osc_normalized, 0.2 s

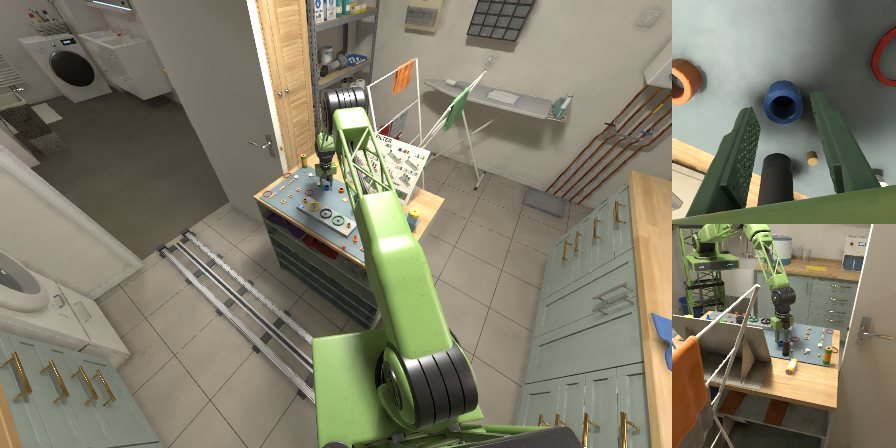R 1044 96 877, 0 0 -100, -7 100 0, 44. Base. Head -8 50. Camera 17 184 1758, 64 -9 -77, -14 -99 0

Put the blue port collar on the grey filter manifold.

[0.000, -0.002, -0.076, 0.000, 0.000, 0.000, 0.16, 0.000, 0.000, 0.000, 0.000, 0.000]
